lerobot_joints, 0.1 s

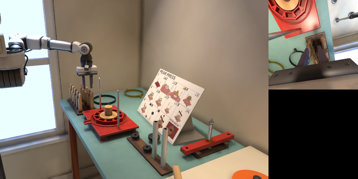R joints -84 105 89 117 76 84 62, 634 175 930, 0 0 -100, -100 9 0, 30. Torso joints 610. Base. Camera 228 -1065 1349, 48 82 -32, 87 -50 2
{"j1.pos": -83.6, "j2.pos": 105.1, "j3.pos": 89.4, "j4.pos": 117.2, "j5.pos": 76.3, "j6.pos": 83.7, "j7.pos": 62.2, "grip.pos": 27, "t1.pos": 610.2, "forward.pos": 0.0, "left.pos": 0.0, "turn_left.pos": 0.0}

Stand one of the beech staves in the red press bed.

{"j1.pos": -82.8, "j2.pos": 103.7, "j3.pos": 92.5, "j4.pos": 114.9, "j5.pos": 79.1, "j6.pos": 82.0, "j7.pos": 60.5, "grip.pos": 27, "t1.pos": 610.2, "forward.pos": -0.2, "left.pos": 0.3, "turn_left.pos": 0.0}
